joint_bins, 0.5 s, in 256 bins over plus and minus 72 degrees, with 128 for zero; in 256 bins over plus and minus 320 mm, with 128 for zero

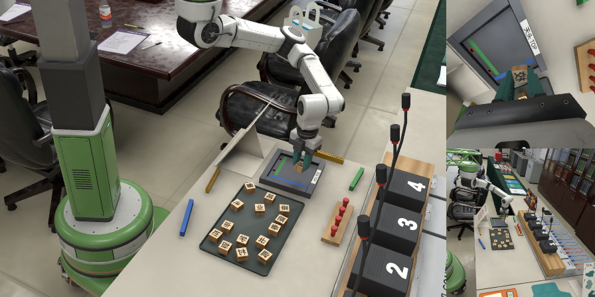R joints -38 72 106 109 -68 -81 56, 679 -135 94, -1 0 -100, 75 -66 0, 29. Torso joints 484. Base. Camera 429 -1313 1042, -1 80 -61, 100 3 3

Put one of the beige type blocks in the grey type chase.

112 127 128 114 127 132 128 52 128 128 128 128
